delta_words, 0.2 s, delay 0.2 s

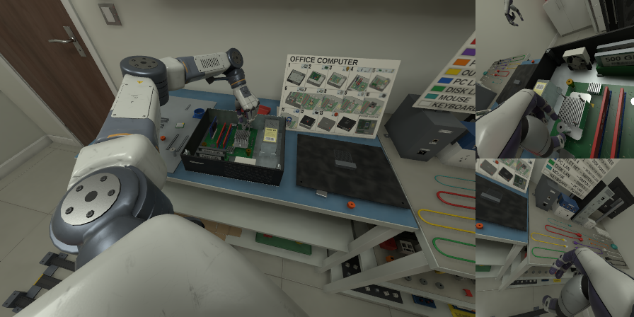R 453 320 -9, 0 100 0, 71 0 70, 37, tips 15 20 124, 24 73 125, 6 73 125, -10 40 66, -22 39 60. L 27 429 585, 1 100 1, -61 0 79, 14, tips 15 -27 124, 15 -67 125, 6 -43 74, -10 -41 66, -21 -39 59. Base. Head 45 48. Camera 507, 0 74 67, 100 0 0

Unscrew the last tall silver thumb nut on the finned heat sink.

R right 0 tipaway 0 open 1t500500500i500500500m500500500r500500500l500500500 L down 6 near 1 cw 45 tipleft 1 close 7t500495500i500504500m500500500l500500500 B500500500 E499500
